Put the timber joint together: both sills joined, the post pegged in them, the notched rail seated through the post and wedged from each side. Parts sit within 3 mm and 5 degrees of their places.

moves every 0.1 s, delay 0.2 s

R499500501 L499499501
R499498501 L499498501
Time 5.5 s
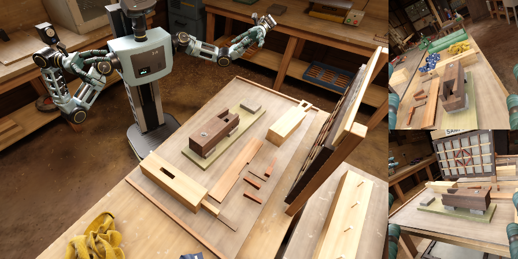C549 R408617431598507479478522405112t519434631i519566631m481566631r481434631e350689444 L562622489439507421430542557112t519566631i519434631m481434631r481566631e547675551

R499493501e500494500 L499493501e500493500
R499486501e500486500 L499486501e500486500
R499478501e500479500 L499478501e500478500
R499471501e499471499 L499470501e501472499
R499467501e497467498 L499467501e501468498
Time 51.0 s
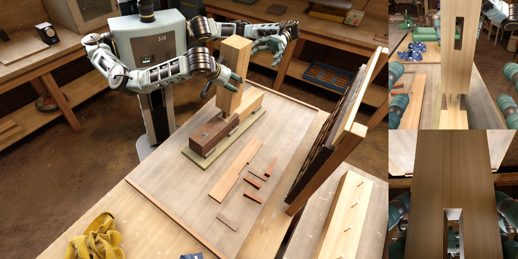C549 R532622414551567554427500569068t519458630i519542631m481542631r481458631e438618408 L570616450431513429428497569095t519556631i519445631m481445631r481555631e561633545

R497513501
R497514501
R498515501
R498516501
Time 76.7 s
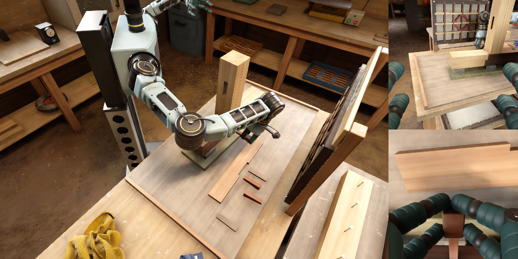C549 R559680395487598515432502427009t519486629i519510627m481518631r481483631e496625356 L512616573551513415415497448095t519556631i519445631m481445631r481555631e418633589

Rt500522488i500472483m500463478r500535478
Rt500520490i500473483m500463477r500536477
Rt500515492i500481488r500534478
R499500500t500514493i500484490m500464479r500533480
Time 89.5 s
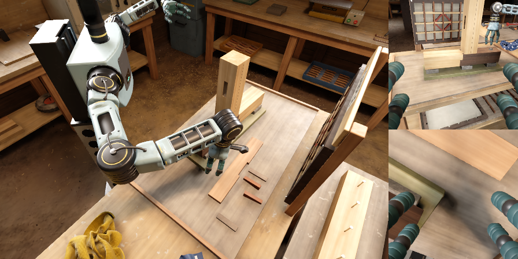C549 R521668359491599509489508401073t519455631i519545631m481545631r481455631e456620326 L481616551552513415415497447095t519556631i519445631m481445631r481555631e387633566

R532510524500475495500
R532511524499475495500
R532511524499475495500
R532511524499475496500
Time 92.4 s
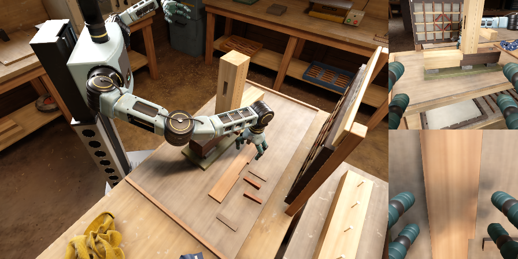C549 R560692387500600500579500438073t519455631i519545631m481545631r481455631e487630363 L481616551552513415415497448095t519556631i519445631m481445631r481555631e387633566

R499509499t500505500i500495500m500495500r500505500
R499505499t500505500i500495500m500495500r500505500
Rt500505500i500495500m500495500r500505500
R499501500t500505500i500495500m500495500r500505500
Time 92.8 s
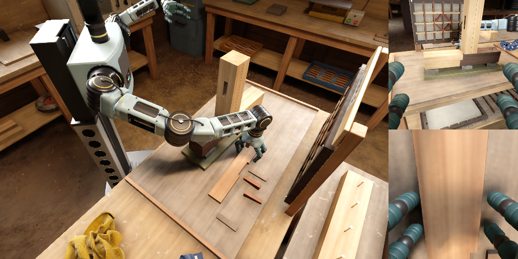C549 R560696387500600500579500438063t519461631i519540631m481540631r481460631e487631364 L481616551552513415415497448095t519556631i519445631m481445631r481555631e387633566

Rt500505500i500495500m500495500r500505500
Rt500505500i500495500m500495500r500505500
Rt499500500i500499500m500499500r500501500
Rt500510498i500484497m500484497r500516497
R499500499t500521495i500468491m500468491r500532491
Rt500530491i500456483m500457483r500543483
Rt500528491
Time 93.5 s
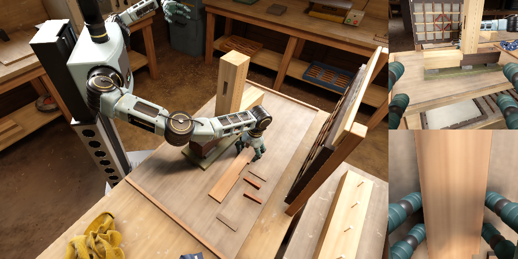C549 R560696387500600500579500438052t519467630i519535631m481534631r481466631e487632364 L481616551552513415415497448095t519556631i519445631m481445631r481555631e387633566

R499499499
R499497499r500541484
R499492499t500527492
R498487499
R498481499
R498477499
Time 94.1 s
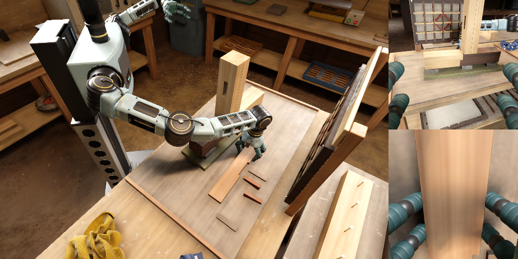C549 R560695387500600500579500438051t519467630i519535631m481534631r481467631e487631363 L481616551552513415415497448095t519556631i519445631m481445631r481555631e387633566

R499478499
R499481499
R499487499
hold
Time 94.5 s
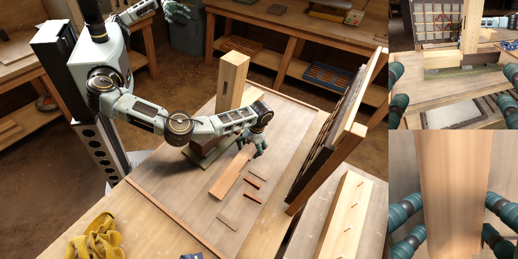C549 R560689387500600500579500438051t519467630i519535631m481534631r481467631e487629362 L481616551552513415415497448095t519556631i519445631m481445631r481555631e387633566

hold
hold
hold
hold
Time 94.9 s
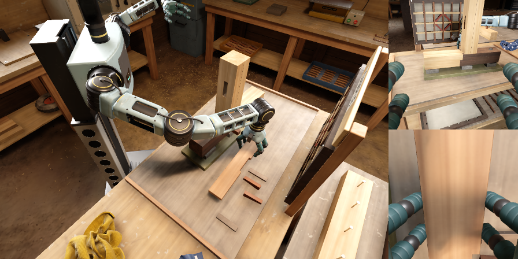C549 R560687387500600500579500438051t519467630i519535631m481534631r481467631e487628361 L481616551552513415415497448095t519556631i519445631m481445631r481555631e387633566

hold
R499494500
R499487500
R499474500
R499462499
R499450499
R499441499
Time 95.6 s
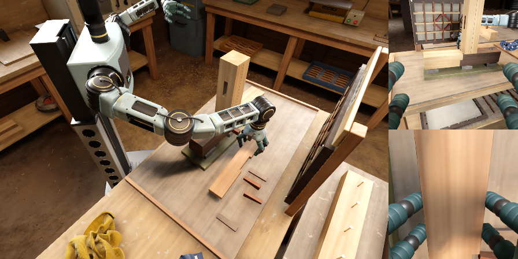C549 R560683387500600500579500438051t519467630i519535631m481534631r481467631e487626361 L481616551552513415415497448095t519556631i519445631m481445631r481555631e387633566

R499439499
R498442500
R498453500
R498465500
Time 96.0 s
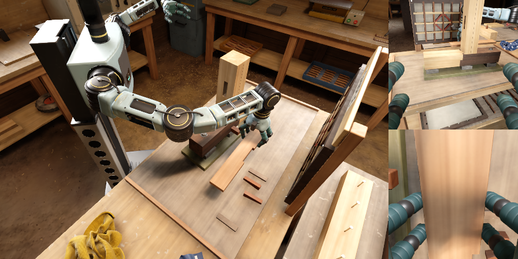C549 R560665387501600501579500438051t519467630i519535631m481534631r481467631e488618360 L481616551552513415415497448095t519556631i519445631m481445631r481555631e387633566

R499479499
hold
hold
hold
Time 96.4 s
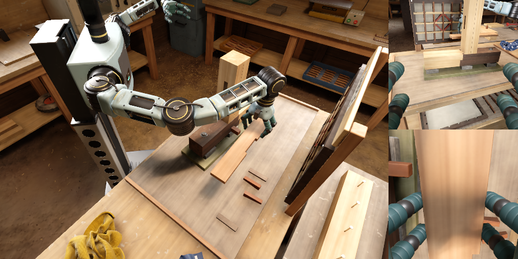C549 R560655387500600501579500438051t519467630i519535631m481534631r481467631e489615361 L481616551552513415415497448095t519556631i519445631m481445631r481555631e387633566

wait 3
R498500499
R498500498
hold
hold
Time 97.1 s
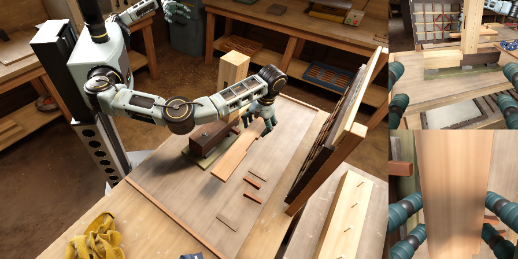C549 R560655387500600500579500438051t519467630i519535631m481534631r481467631e489614361 L481616551552513415415497448095t519556631i519445631m481445631r481555631e387633566

hold
hold
B498501495
B493505482
B486511464
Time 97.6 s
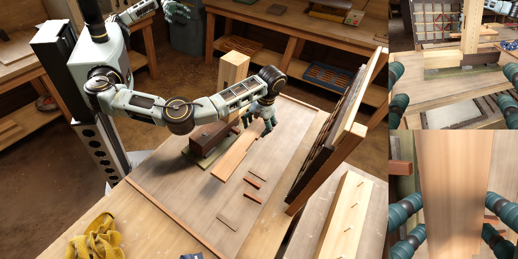C549 R560655386500600500579500438051t519467630i519535631m481534631r481467631e488615361 L481616551552513415415497448095t519556631i519445631m481445631r481555631e387633566

B480517448
B476520440
B476520439
B479517447
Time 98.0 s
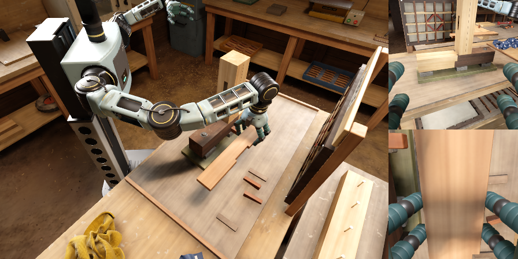C549 R545655372500600500571500430051t519467630i519535631m481534631r481467631e468615355 L486616545542513410409497458095t519556631i519445631m481445631r481555631e396633572

B485512461
B493506479
B496502487
B491503479
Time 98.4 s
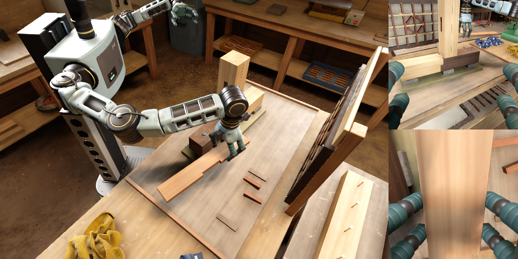C549 R525654359501600500561500421051t519467630i519535631m481534631r481467631e450615353 L491616538529513405404497471095t519556631i519445631m481445631r481555631e405633577

B482507461
B475511446
B472512439
B473512439
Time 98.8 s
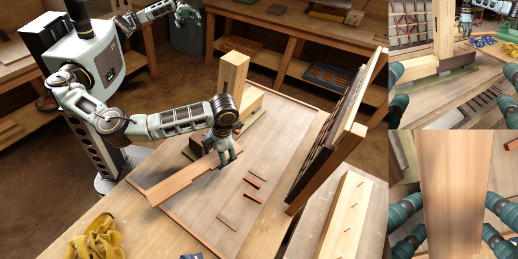C549 R513655350500600500554500416051t519467630i519535631m481534631r481467631e433615349 L494616531521513403402497479095t519556631i519445631m481445631r481555631e410633577

B477510447
B483508462
B492504481
hold
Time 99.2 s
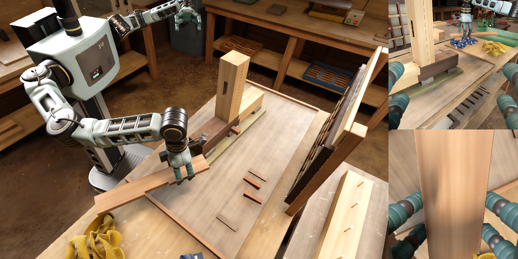C549 R483654337501600500539500408051t519467630i519535631m481534631r481467631e407615350 L494615519504513401400497495095t519556631i519445631m481445631r481555631e420633578

hold
hold
hold
hold
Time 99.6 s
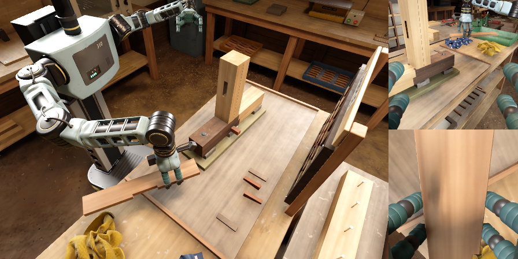C549 R481655336500600500537500407051t519467630i519535631m481534631r481467631e406615350 L495616518502513401400497497095t519556631i519445631m481445631r481555631e421633578

hold
hold
hold
R497499502499502500500
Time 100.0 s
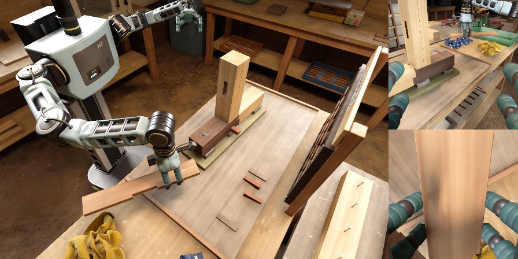C549 R480655336501600500537500407051t519467630i519535631m481534631r481467631e406615349 L495616518502513401400497497095t519556631i519445631m481445631r481555631e421633578

R493497505498504499500
R488496510496509497500
R483495515495513495500
R477494520494517494500
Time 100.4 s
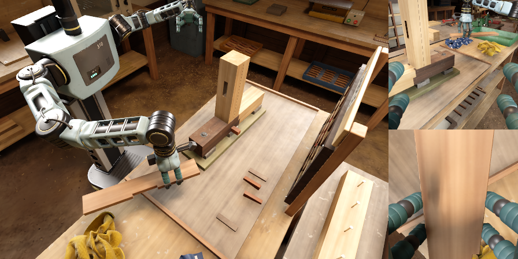C549 R480654337501600499535499406051t519467630i519535631m481534631r481467631e404615348 L495616518502513401400497497095t519556631i519445631m481445631r481555631e421633578

R474493523493520492500
R473492525492522491500
R473492525492523490500
R474492525493524490500
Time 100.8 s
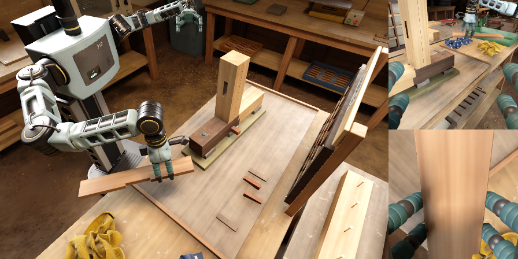C549 R474653342508599491517490402051t519467630i519535631m481534631r481467631e394617342 L495616518502513401400497497095t519556631i519445631m481445631r481555631e421633578

R476492524494524489500
R477492523494523489500
R478492522494523488500
R479492521495523487500
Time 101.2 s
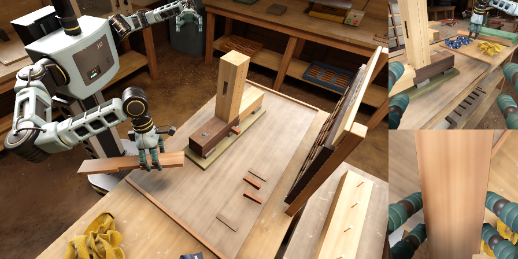C549 R466650350516597480491481402051t519467630i519535631m481534631r481467631e386618339 L495616518502513401400497497095t519556631i519445631m481445631r481555631e421633578

R480492521495523486500
R481492520496522486500
R483492519496521485500
R484493517496521485500
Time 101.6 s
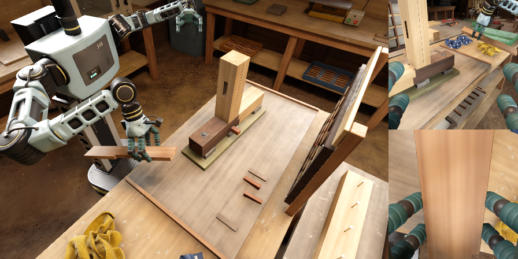C549 R460648356523592469464478409051t519467630i519535631m481534631r481467631e383618338 L495616518502513401400497497095t519556631i519445631m481445631r481555631e421633578

R485493516497521484500
R486493516497521484500
R487492515498520483500e500494499
R488492514498520482500e501490499
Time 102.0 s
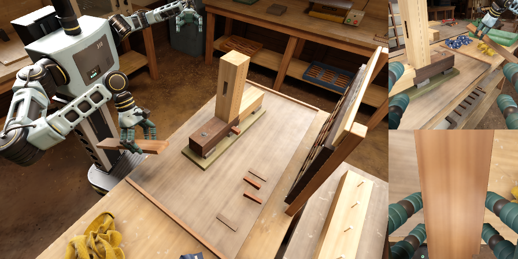C549 R456646361530586459442482421051t519467630i519535631m481534631r481467631e382618338 L495616518502513401400497497095t519556631i519445631m481445631r481555631e421633578

R489492513498519481500e503486500
R490493512499519481500e503484501
R492493511499518481500e506482502
R493493510500518480500e506478503
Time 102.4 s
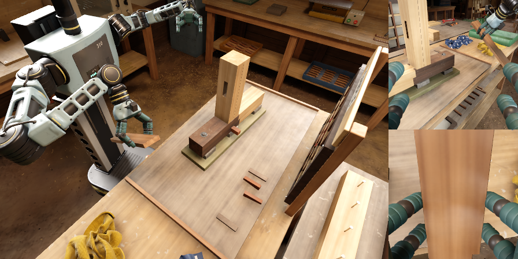C549 R453643365537578450424494435051t519467630i519535631m481534631r481467631e382615338 L495616518502513401400497497095t519556631i519445631m481445631r481555631e421633578

R494492509500517480500e507479503
R495492508500517479500e508477504
R496492507500516479500e509477505
R497493507501515478500e509477506
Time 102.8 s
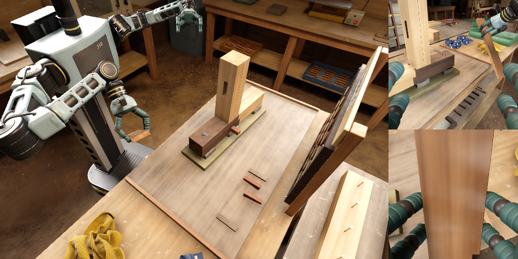C549 R451641368542569441414511451051t519467630i519535631m481534631r481467631e384608338 L495616518502513401400497497095t519556631i519445631m481445631r481555631e421633578

R498493506501515478500e510478506
R499493505501514477500e511477508
R500493504502513477500e511475511
R502493503502512476500e511476511
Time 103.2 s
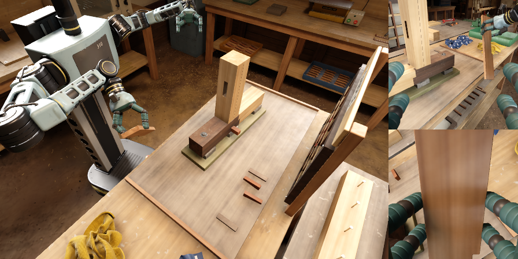C549 R451639370547559434412532466051t519467630i519535631m481534631r481467631e388601341 L495616518502513401400497497095t519556631i519445631m481445631r481555631e421633578

R503493502502512476500e511476511
R504492501502511475500e512476514
R505492500503511475500e512475516
R506492499503510475500e511475516
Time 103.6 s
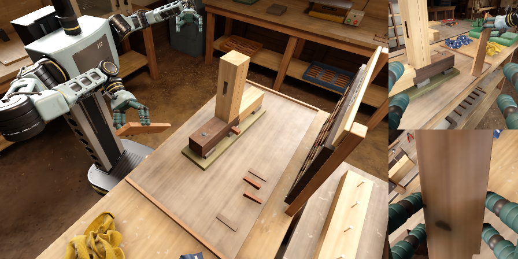C549 R452636371551547428419554478051t519467630i519535631m481534631r481467631e391594344 L495616518502513401400497497095t519556631i519445631m481445631r481555631e421633578

R507493498503509475500e511475517
R508493497503508475500e511475519
R510493497503507474500e512476520
R511493496503507474500e513478521
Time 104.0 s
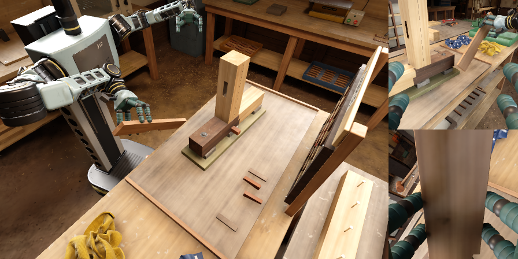C549 R454634371554535424434574487051t519467630i519535631m481534631r481467631e395586349 L495616518502513401400497497095t519556631i519445631m481445631r481555631e421633578

R512492495503506473500e513479523
R513492494504505473500e512480523
R514492493504504473500t500526493i499457483m499458483r499541484e512485521
R515493492504503474500e512487521
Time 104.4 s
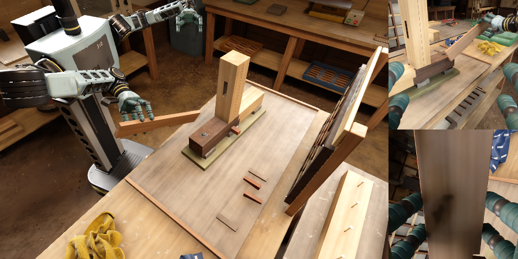C549 R458632370557521420457590493051t519467630i519535631m481534631r481467631e399579356 L495616518502513401400497497095t519556631i519445631m481445631r481555631e421633578

R516493492504503474500i499457483m499458483r499541484e513493517
R517494495503502477500i499457483m499458483r499541484
R517494499503501481500i499457483m499458483r499541484
R516496504502500487500i499457483m499458483r499541484
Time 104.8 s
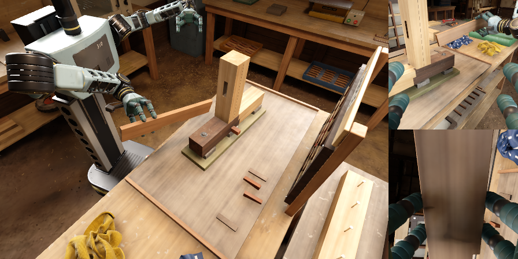C549 R464629368558508419484599498051t519467630i519534631m481534631r481467631e403576361 L495616518502513401400497497095t519556631i519445631m481445631r481555631e421633578

R515498508501500491500i499457483m499458483r499541484e515502515
R512498509i499457483m499458483r499541484e514498519
R508499508i499457482m499458483r499541483e511495518
R504499505i499457482m499458483r499541483
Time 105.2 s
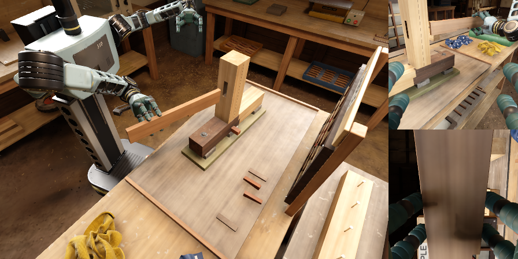C549 R469628369558501418498600500051t519467630i519534631m481534631r481467631e407577365 L495616518502513401400497497095t519556631i519445631m481445631r481555631e421633578

Ri499457483m499458483r499541484
Ri499457483m499458483r499541484
R499499500i499457482m499458483r499541483
Ri499457482m499458483r499541483
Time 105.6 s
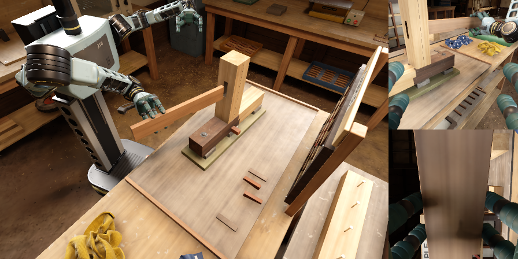C549 R471628371558500418499600500051t519467630i519534631m481534631r481467631e409576368 L495616518502513401400497497095t519556631i519445631m481445631r481555631e421633578

Ri499457482m499458483r499541483
Ri499457482m499458483r499541483
R499499500i499457482m499458483r499541483
R501499501500501499500i499457482m499458483r499541483
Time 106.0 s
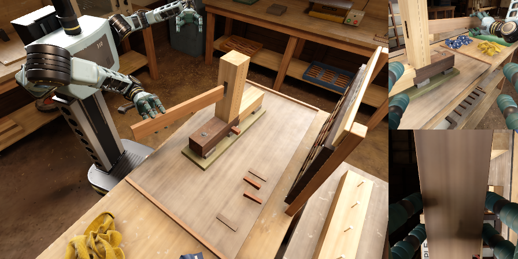C549 R471628371558500418499600500051t519467630i519534631m481534631r481467631e409576368 L495616518502513401400497497095t519556631i519445631m481445631r481555631e421633578

R503499504i499457482m499458483r499541483
R505499506500501498500i499457482m499458483r499541483
R505499507i499457482m499458483r499541483
R504499506i499457482m499458483r499541483
